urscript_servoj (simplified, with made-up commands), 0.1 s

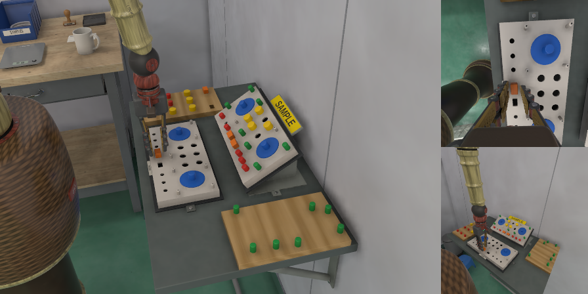R joints -36 25 46 99 -2 10 -62, 384 256 65, 0 -1 -100, 99 17 -1, 28. Torso joints 430. Base. Camera 547 -825 848, 2 80 -60, 100 -6 -4
servoj([-0.6275, 0.4427, 0.8008, 1.7269, -0.0313, 0.1739, -1.0836])
rq_move(201)
set_torso([0.430])
set_base([0.000, 0.000, 0.0000])

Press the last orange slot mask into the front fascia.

servoj([-0.6482, 0.4227, 0.7725, 1.7232, -0.0242, 0.2278, -1.0702])
set_base([0.000, 0.000, -0.0001])
